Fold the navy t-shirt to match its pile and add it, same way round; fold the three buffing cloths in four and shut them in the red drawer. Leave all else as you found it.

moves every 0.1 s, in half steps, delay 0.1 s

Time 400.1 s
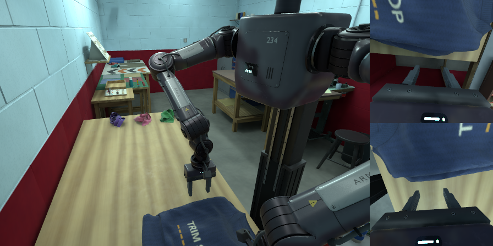C525 R512648405500600500404500472061e478536455 L540648311500600500596500528061e593526307

R504540498 L500538508
R504528498 L500528506
R503516500 L502516504
hold
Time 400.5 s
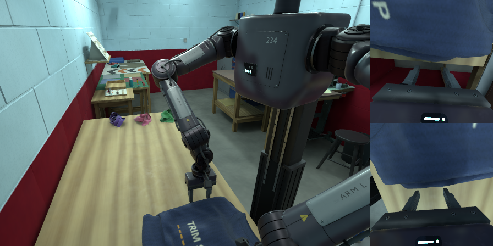C525 R513657404500600500404500472061e480541453 L540657312500600500596500528061e590531308

L502500504
L500498503
hold
hold
hold
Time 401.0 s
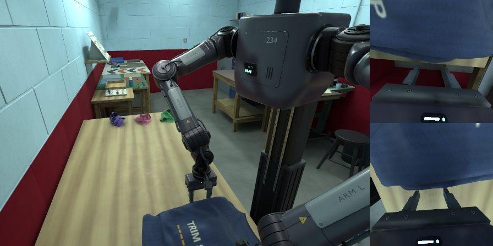C525 R513657404500600500404500472061e481542453 L540658312500600500596500528061e590531308

hold
L500498503
R499500501
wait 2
R503498503
hold
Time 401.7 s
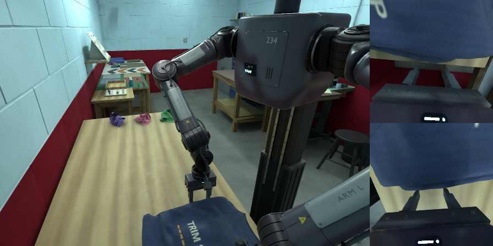C525 R513658404500600500404500472061e481542453 L540658312500600500596500528061e589531308

R501498501 L500496503
R501498499 L499496507
R503498497 L498498509
R503500497 L498498511
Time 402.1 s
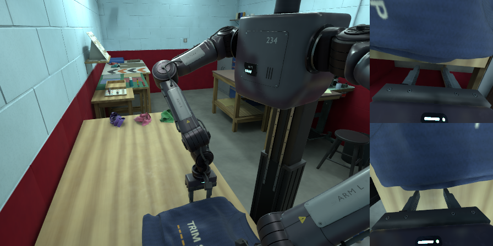C525 R513657403500600500404500472061e481542453 L540657312500600500596500528061e589531308

R503500494 L499498513
R503498494 L498498514
R504498496 L496498513
R503498497 L496496513
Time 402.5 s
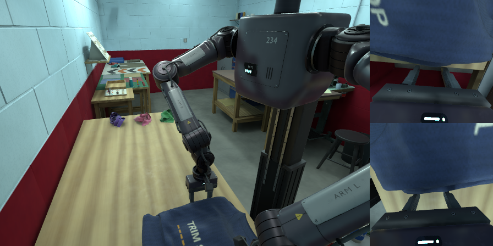C525 R514657402500600500404500472061e481542452 L539658314500600500596500528061e589532309

R501498496 L498496514
R503498494 L498498514
R505500494e505496486 L499498513
R504500496 L499498513
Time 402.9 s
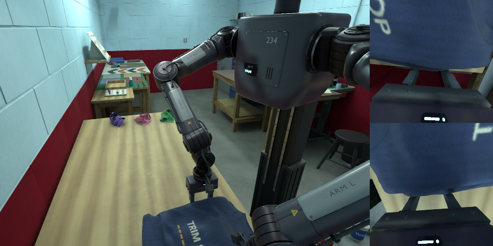C525 R514657400500600500404500472061e482543450 L538657317500600500596500528061e588532309

R503498494 L499498513
R503498494 L498498514
R503498494 L498496514
R503498494 L498496514
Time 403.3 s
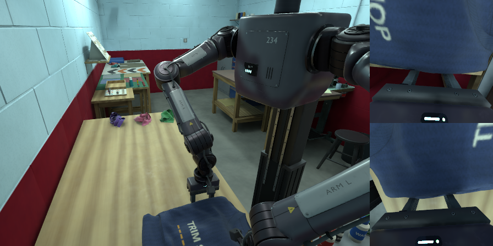C525 R515657398500600500404500472061e483542448 L538657319500600500596500528061e588532309

R504498496 L496498513
R504498496 L496498513
R503500494 L498498514
R503500494 L498498514
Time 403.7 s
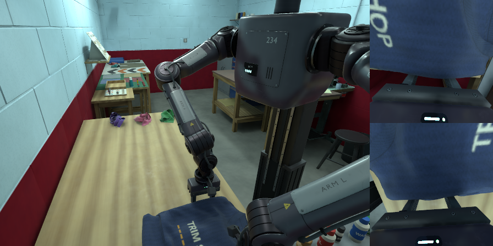C525 R516657397500600500404500472061e484542447 L537657322500600500596500528061e587532309

R504498493 L498498514
R500500503 L500498503500500500500
hold
hold
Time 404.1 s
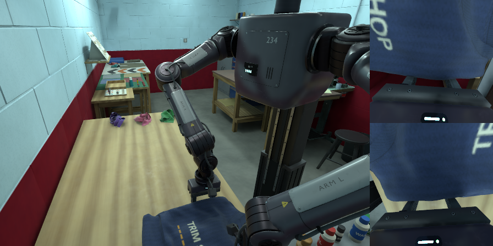C525 R516657396500600500404500472061e484543447 L537657322500600499596500527061e586533309

hold
hold
hold
R498494509 L503496497503500500500
R496490516 L505490491
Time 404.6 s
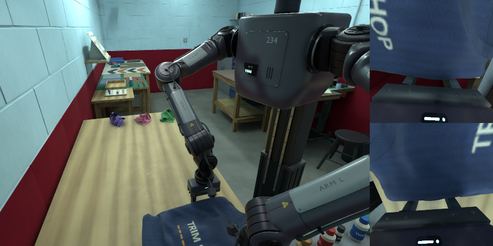C525 R516657397500600500404500472061e484543447 L537657322500600500596500528061e586533309

R493482523 L506482487
R491472527 L504474487
R489464530 L504464487500498500500
R489458530 L502458491
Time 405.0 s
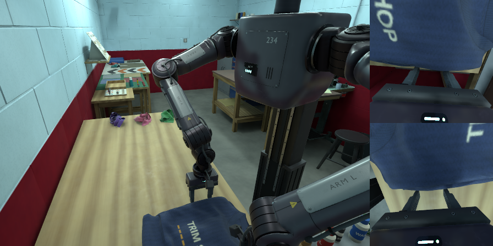C525 R514653401500600500404500472061e481540451 L538653319500600501596500528061e589530308

R489454527 L500454492
R490450526 L500452494
R490448523501500499500e483462522 L498446493
R491444519e484460521 L497442494
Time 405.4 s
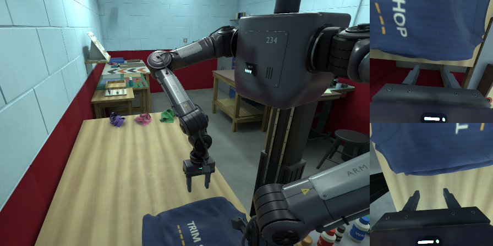C525 R511642407500600500404500472061e476534458 L538643317500600501596500528061e594526307

R492442515e488462516 L497440497
R495446509 L497444500
R495460506 L496456502
R499474504 L497472500
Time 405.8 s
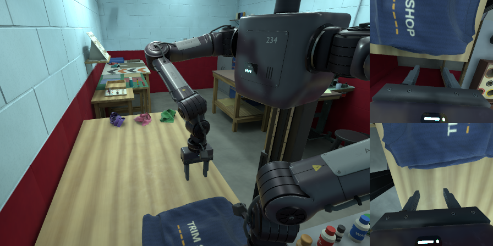C525 R509630409500600500404500472061e473525462 L536631316500600501596500528061e598520306

R500488503
L500496503
hold
hold
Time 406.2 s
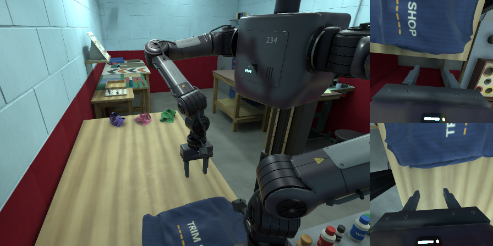C525 R509628409500600500404500472061e473524463 L536628315500600501596500528061e598519306

hold
B499497499
B498491497
B497484496
B495478494
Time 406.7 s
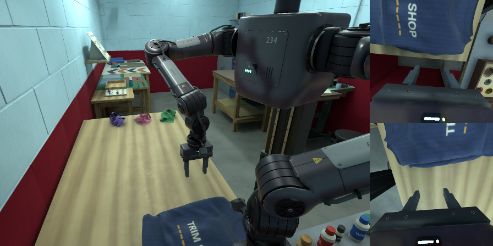C525 R509628410500600501404500473061e472524465 L535629317500600501596500528061e597519307

B494473492
L500496506 B493467490
B491461489
B490456488
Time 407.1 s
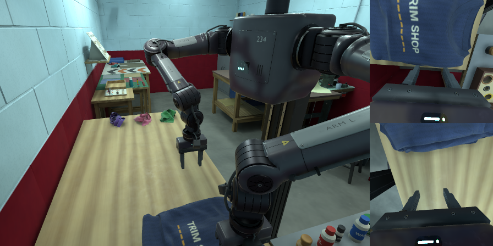C525 R504628424500600500403500475061e469523480 L529628330500600501597500526061e591519318

B489452486
B488448485
B486443484
B486440483
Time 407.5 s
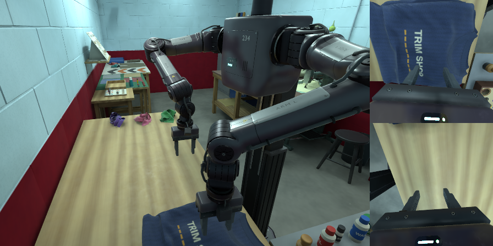C525 R498628448500600500402500479061e465524505 L518628353500600501598500522061e580519339

B485438482
B485435481
B484432480
B484431480
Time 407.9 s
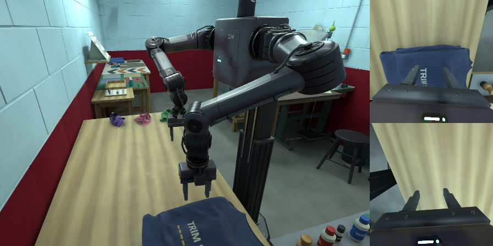C525 R491628481500600500401500484061e461524539 L506628385500600501599500516061e567519367

B484431480
B484430480
B483430480
B483431480
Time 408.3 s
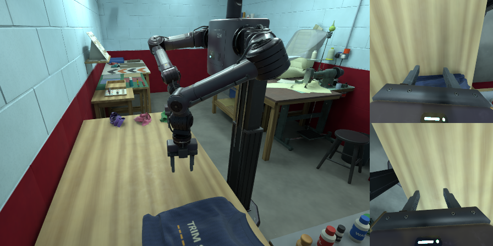C525 R485628517500600500400500491061e459524577 L494628420500600501599500510061e554519399

B484433480
B485435481
B485437482
B486440483
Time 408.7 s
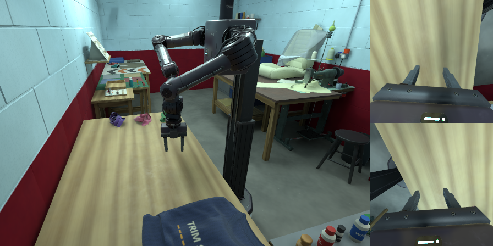C525 R482628553500600500400500497061e460524614 L485628456500600501600500504061e543519431

B487443484
B488447485
B489452486
B490457487
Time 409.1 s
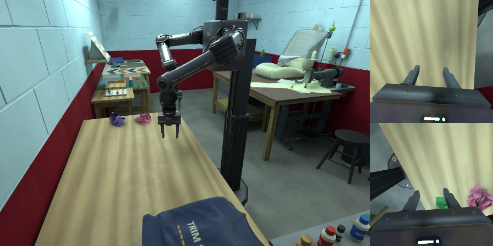C525 R481628584500600500400500502061e462524645 L479628486500600501600500499061e536519458

B491461489
B492467491
B494473492
B496479493
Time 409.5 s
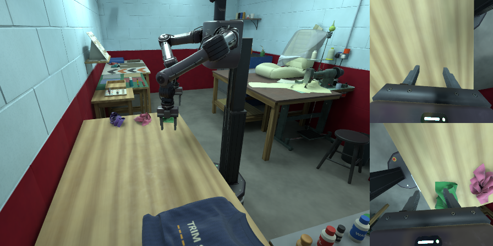C525 R481628605500600500400500505061e464524667 L476628507500600500600500496061e532519477

B497484496
B498490498
hold
hold
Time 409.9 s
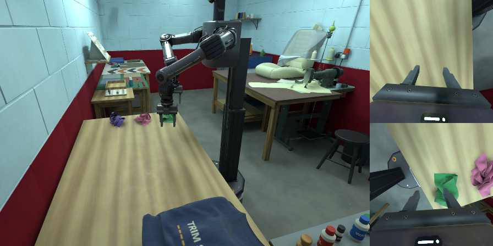C525 R481628613500600500400500507061e465524676 L475628516500600500600500494061e530519485

hold
hold
hold
hold
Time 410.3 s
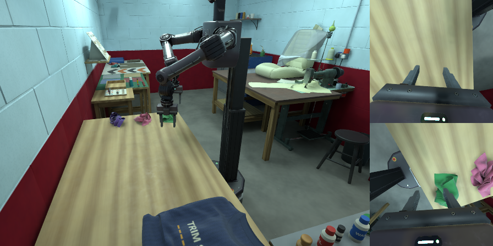C525 R481628613500600500400500507061e465524676 L475628515500600501600500494061e530519485

hold
Re507530514
Re515556526
R504500502e520564526
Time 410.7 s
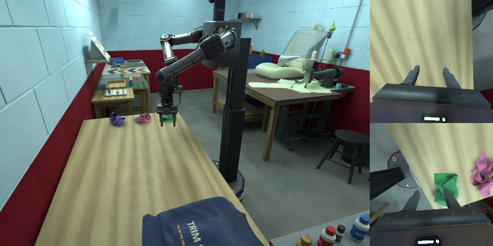C525 R481628613500600500400500507061e466526677 L475628516500600501600500494061e530519485

Re521562522
Re525562519
Re528560516
Re526552511
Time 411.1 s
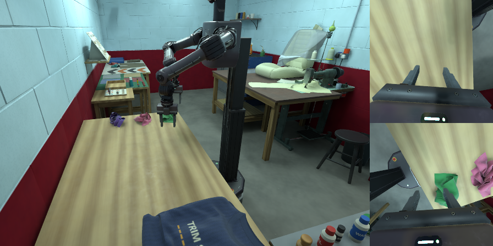C525 R481628613500600500400500507061e470540683 L475628516500600501600500494061e530519485

R501500503
Re506512500
hold
hold
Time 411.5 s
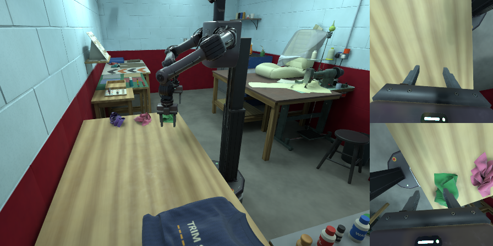C525 R481628613500600500400500507061e474547684 L475628516500600501600500494061e530519485

hold
hold
Le504516500
Le511534500
Le513532499
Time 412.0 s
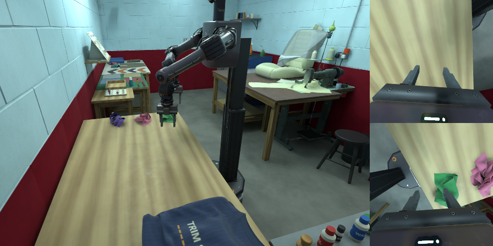C525 R481628613500600500400500507061e474547684 L474628516500600501600500494061e531521485

Le510534502
Le510532502
Le509532504
Le509530504
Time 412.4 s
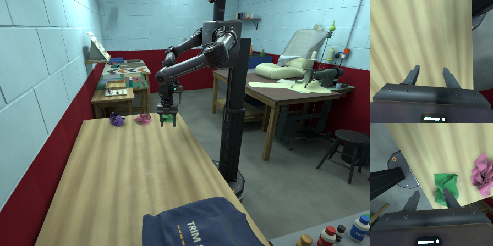C525 R481628613500600500400500507061e474547684 L475628516500600501600500494061e534528485

Le508532506
Le508534508
Le510536508
Le509536510
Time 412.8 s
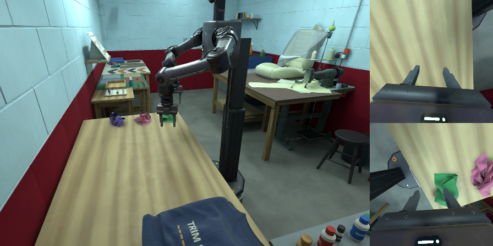C525 R481628613500600500400500507061e474547684 L475628516500600501600500494061e537534486

Le506534511
Le506534511
Le507538514
Le505536515
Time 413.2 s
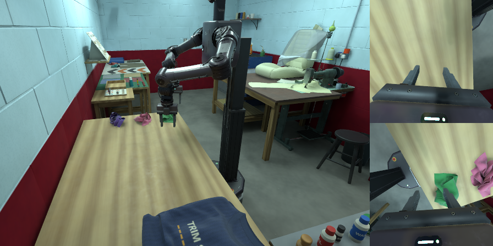C525 R481628613500600500400500507061e474547684 L475628516500600501600500494061e540541487

hold
hold
hold
R500500504500502500500 L501500507500496500500
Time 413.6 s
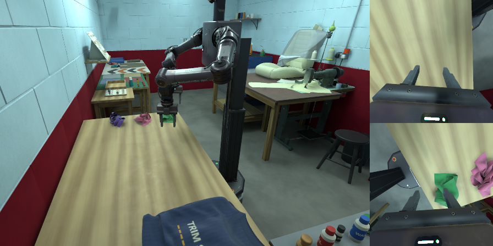C525 R481628613500600500400500507061e474547684 L475628516500600501600500494061e541546489

R500502506500504500497e495488502 L503500514500492500500
R499504513500508500500e493484506 L503502525500488500500e486496503
R498504516500512500500e495486511 L501504535500482500497e480494502
R495508522500516500500e496482516 L501506544500474500500e475500507
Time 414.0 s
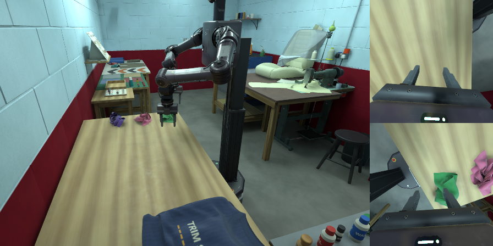C525 R481629614500600500401500510061e474545685 L475629518501600501600499500061e540546489

R494510526500518500500e495478517 L502510553500468500500e474504511
R491510527500520500497e497476518 L501510559499466502500e469504513
R491512527499522502495e497478518 L501510559498464499496e464500513
R493512527499522502500e502488520 L502510557500464500500e462500514
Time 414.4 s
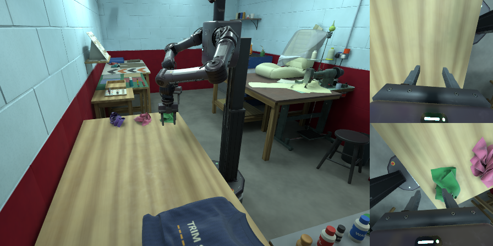C525 R479631619501600501403500523055e473541689 L475631529500600501597500522058e535545491

R493510527500520500500e508498523 L501510559500464500500e461498516
R493510527500520500500e510502524 L503510560500464500500e457498519
R493512527500522500495e510502522 L501510559500464500497e457498521
R494512526500522500500 L502512557500464500500e456498523
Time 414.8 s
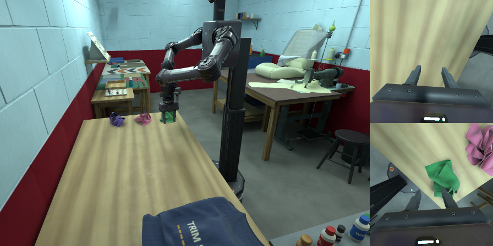C525 R477634624500600500408500539053e474540694 L475634542500600501588500548054e527545494

R492512525500522500500 L502510557500464500500e459502526
R491512527500520500500 L502510557500464500500e464512530
R491510527500520500496 L502512557500464500496e462510534
R494510526500520500500 L502512557500464500500e464510535
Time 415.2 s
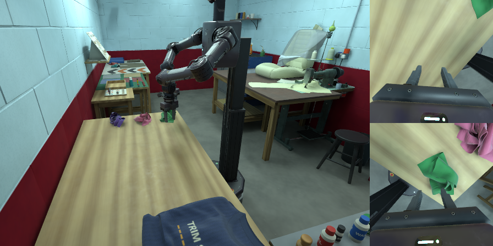C525 R474637630500600500416500554048e477540699 L475637554500600501571500570051e519546499

R494512526500522500500 L502510557500464500500e465512537
R492512525499522502500 L502510557500464500500e468516541
R492510525499522502496 L502510557500464500497e470514542
R493510527500520500500 L504512558500464500500e472516542
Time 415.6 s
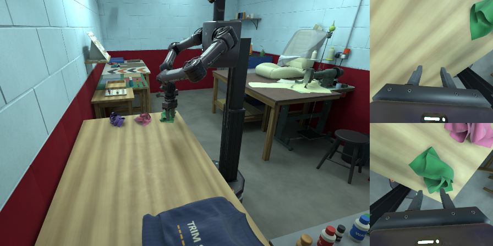C525 R472639635500600500425500567044e479541703 L475639567500600500549500587047e512548507

R492512525500520500500 L502510557500464500500e471514544
R492512525500522500500 L502510557500464500500e475514546
R493510523500522500496 L500510556499464502497
R493510523500520500500 L503512555500464500500
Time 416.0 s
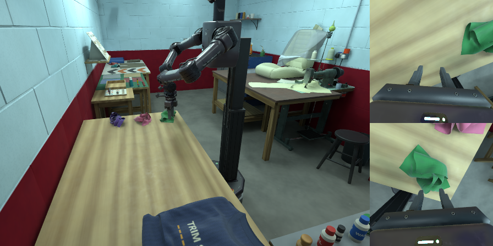C525 R470642641500600500437500578040e482541707 L475642580500600500523500597044e506551516

R494512526500520500500 L503512555500464500500
R494512526500522500500 L501510555500466500500
R492510525499522502496 L502510557500466500496
R493510523500520500500 L503510555499466502500
